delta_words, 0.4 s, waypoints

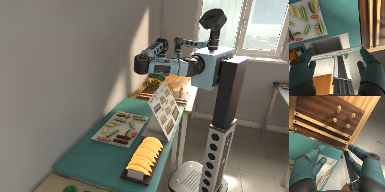R 289 481 1676, 0 100 0, 100 0 8, 53, tips 19 -35 131, 19 35 131, -19 35 131, -19 -35 131. L 118 442 1352, -3 100 3, 55 -1 84, 110, tips 19 63 131, 19 -63 131, -19 -63 131, -19 63 131. Base. Camera 1629, 0 42 91, 100 -1 0

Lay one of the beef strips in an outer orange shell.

R right 0 open 1t500500500i500500500m500500500r500500500 L left 117 down 43 near 58 tipaway 1 ccw 23 tipleft 5 close 1t500500500i500501500m500500500r500499500 B500500500
